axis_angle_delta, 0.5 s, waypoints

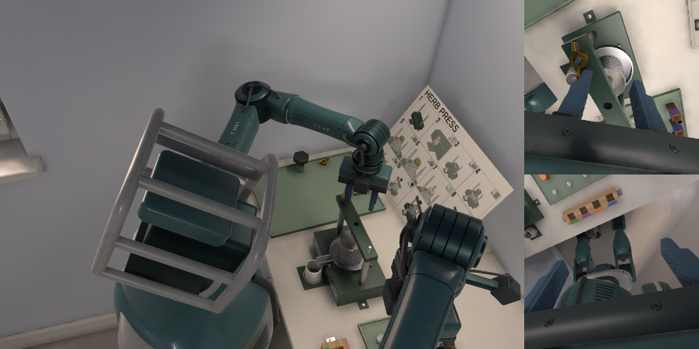R 327 -132 511, 0 0 -100, 0 -100 0, 110. L 392 342 218, 1 -1 -100, 91 -41 1, 46. Base. Camera 121 -436 1151, 3 69 -73, 100 -6 -1

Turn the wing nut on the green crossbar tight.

right position: 0.0 0.0 0.0
left position: -1.5 3.1 -0.1; rotation: -0.64 0.51 0.58 0.2; gripper: 4.6
base: 0.0 0.0 0.0
